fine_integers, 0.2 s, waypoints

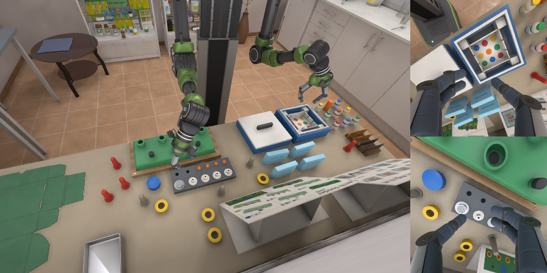R 654 -229 131, -1 0 -100, -69 72 1, 43, tips 0 -31 145, 12 30 146, -12 29 146. L 397 390 217, 0 0 -100, 37 93 0, 44, tips 0 31 145, 12 -30 147, -12 -30 147. Base. Camera 1077 -209 814, -62 9 -78, 9 99 4
65432,-22912,13101,11731,-29013,-64,4305,0,-3066,14513,1152,2986,14623,-1151,2912,14619,39682,39013,21737,-5967,-30821,2,4427,0,3120,14514,1151,-3017,14656,-1151,-3017,14656,0,0,0

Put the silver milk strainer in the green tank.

69591,-25124,12361,13764,-28236,-67,4316,0,-3073,14509,1151,2995,14617,-1151,2921,14612,39694,39028,21714,-5965,-30814,0,4449,0,3146,14519,1152,-3051,14662,-1151,-3051,14662,-9,10,1
